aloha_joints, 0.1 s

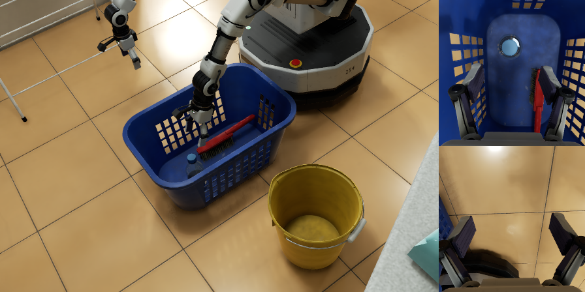R joints 119 0 68 0 -51 0, 679 -248 298, 0 0 -100, 0 -100 0, 96. L joints 124 -2 88 3 -15 -2, 687 231 280, 35 0 -94, -2 -100 0, 74. Torso joints 24. Camera 1088 1188 1467, -29 -57 -77, -82 56 -11
[2.167, -0.038, 1.534, 0.052, -0.266, -0.035, 0.77, 2.077, 0.000, 1.180, -0.001, -0.893, 0.001, 1.00, 0.024]

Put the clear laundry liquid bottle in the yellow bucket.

[2.165, -0.039, 1.531, 0.050, -0.266, -0.034, 0.77, 2.074, 0.000, 1.175, -0.001, -0.895, 0.001, 1.00, 0.020]
